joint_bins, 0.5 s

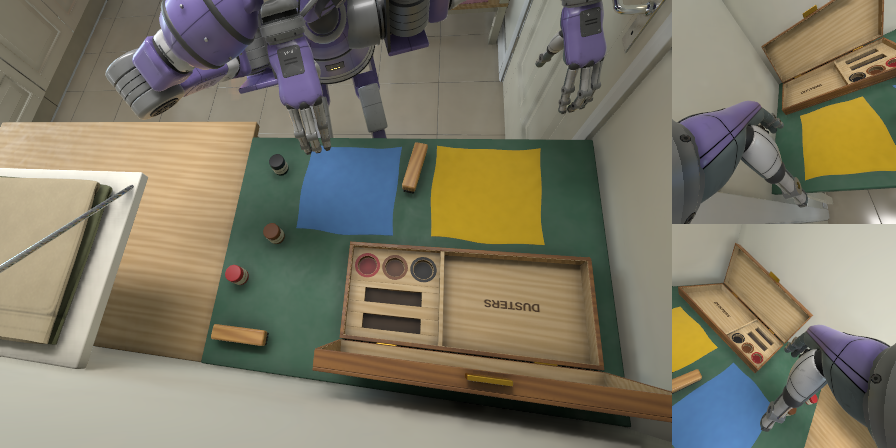R joints 162 29 -68 111 -84 110 -97, 418 -39 331, 0 0 -100, 100 0 0, 96, tips 15 -12 123, 21 106 124, 4 106 125, -13 107 122. L joints 127 103 -52 120 98 -87 23, 385 414 224, 1 -5 -100, -100 -5 -1, 96, tips 15 12 123, 21 -106 124, 4 -106 125, -13 -107 122. Torso joints 247. Base. Camera 826 20 838, -37 -11 -92, 15 97 -17

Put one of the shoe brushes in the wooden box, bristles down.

128 128 128 128 128 128 128 255 128 128 128 128 128 128 128 128 128 128 128 128 192 116 66 129 114 118 124 255 128 128 128 128 128 128 128 128 128 128 128 128 128 128 128 128
